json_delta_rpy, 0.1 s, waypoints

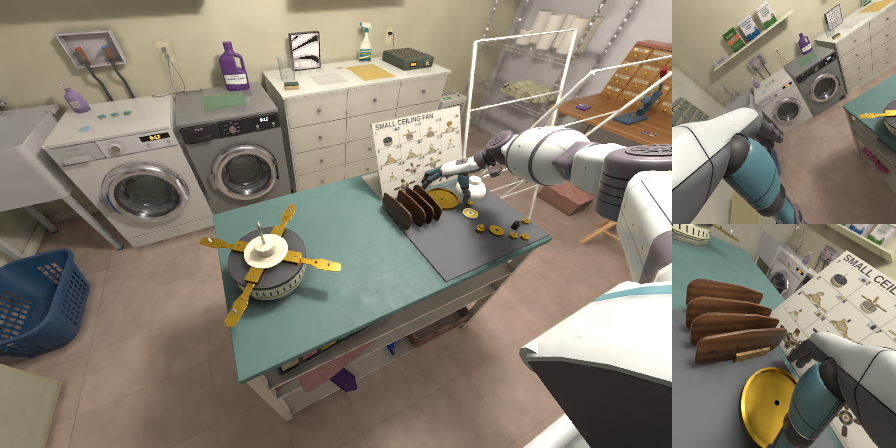R 680 -755 46, 2 1 -100, 81 58 2, 119, tips 21 -23 146, 30 139 148, 6 140 149. L 454 477 558, 0 0 -100, -100 0 0, 119, tips 21 14 152, 30 -130 154, 6 -130 154. Base. Head -25 46. Camera 151 -34 685, 63 -29 -72, -42 -91 0

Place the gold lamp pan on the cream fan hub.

{"right": {"position": {"x": -1.4, "y": -0.5, "z": -8.6}, "thumb": {"thumb_x": 0.0, "thumb_y": -0.5, "thumb_z": 0.1}, "index": {"index_x": -0.1, "index_y": 0.2, "index_z": 0.3}, "middle": {"middle_x": 0.0, "middle_y": 0.2, "middle_z": 0.0}}, "left": {"position": {"x": -0.2, "y": 0.4, "z": 0.4}, "rotation": {"roll": 0.0, "pitch": 0.1, "yaw": 0.0}}, "base": {"forward": 0.3, "left": -0.7, "turn_left": 0.0}, "head": {"pan": 0.7, "tilt": -0.2}}
